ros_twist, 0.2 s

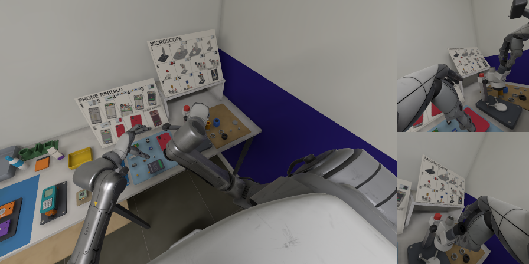R 533 -251 279, 47 -19 -86, 55 -70 45, 30, tips 15 27 133, 26 72 135, 6 74 135, -11 47 60. L 552 -29 222, 19 -66 -73, -80 33 -51, 104, tips 9 10 133, 25 -112 135, 7 -113 135, -11 -113 131. Base. Head -29 50. Camera 119 -36 741, 56 -31 -77, -49 -87 0

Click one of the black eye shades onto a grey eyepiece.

right_twist: {linear: {x: 0.002, y: -0.004, z: 0.001}, angular: {x: 0.00, y: 0.00, z: 0.00}}
right_gripper: {position: 0.030}
right_thumb: {thumb_x: 0.000, thumb_y: 0.000, thumb_z: 0.000}
right_index: {index_x: 0.000, index_y: 0.005, index_z: 0.000}
right_middle: {middle_x: 0.000, middle_y: 0.005, middle_z: 0.000}
right_ring: {ring_x: 0.000, ring_y: 0.000, ring_z: 0.000}
left_twist: {linear: {x: 0.002, y: -0.003, z: -0.001}, angular: {x: 0.00, y: 0.00, z: 0.00}}
left_gripper: {position: 0.104}
left_thumb: {thumb_x: 0.000, thumb_y: 0.000, thumb_z: 0.000}
left_index: {index_x: 0.000, index_y: 0.000, index_z: 0.000}
left_middle: {middle_x: 0.000, middle_y: 0.000, middle_z: 0.000}
left_ring: {ring_x: 0.000, ring_y: 0.000, ring_z: 0.000}
cmd_vel: {linear: {x: 0.000, y: 0.000}, angular: {z: 0.00}}
head: {pan: 0.00, tilt: 0.00}
